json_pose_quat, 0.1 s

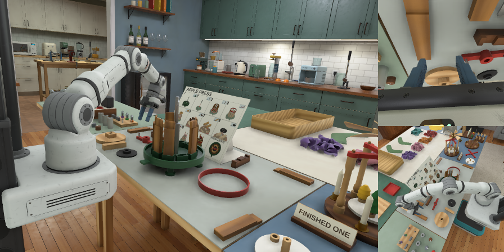R 541 395 79, -45 -15 -88, 18 -98 8, 52. Base. Camera -151 -797 428, 63 73 -26, 77 -63 7
{"arm": {"position": [0.541, 0.395, 0.079], "rotation": [0.059, 0.967, 0.077, -0.236], "gripper": 0.052}, "base": [0.000, 0.000, 0.000]}

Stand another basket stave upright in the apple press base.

{"arm": {"position": [0.549, 0.423, 0.073], "rotation": [0.012, 0.976, 0.025, -0.217]}}
